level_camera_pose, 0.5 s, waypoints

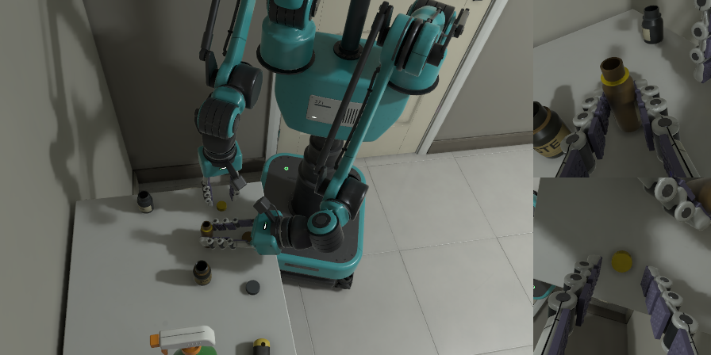R -53 881 596, 0 100 0, -95 0 -32, 43. L -70 886 498, -92 37 16, 17 0 99, 26. Camera 934, 5 80 59, 100 -6 0
R487720399500600500405500468043 L483722374408537516517500599026

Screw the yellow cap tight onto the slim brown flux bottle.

R487724399500600500405500468043 L482722374409537516517500598000
